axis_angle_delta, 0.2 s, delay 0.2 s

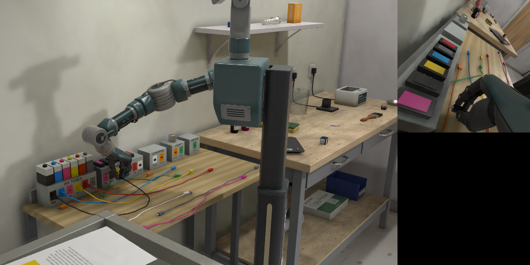R 488 85 55, 4 -7 -100, -54 -84 4, 5, tips 14 36 124, 25 55 126, 5 56 125, -10 43 56, -22 42 51. Base. Camera -288 1610 746, 28 -92 -29, -96 -29 2

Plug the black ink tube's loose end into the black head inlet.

position: 1.4 -0.5 -0.3; rotation: 0.15 0.25 -0.96 3.7; gripper: 0.0; thumb: 0.4 2.2 -0.8; index: -0.3 -1.2 -0.5; middle: 0.0 -1.1 -0.5; ring: 0.0 0.0 0.0; little: 0.0 0.0 0.0
base: 0.0 0.0 0.0
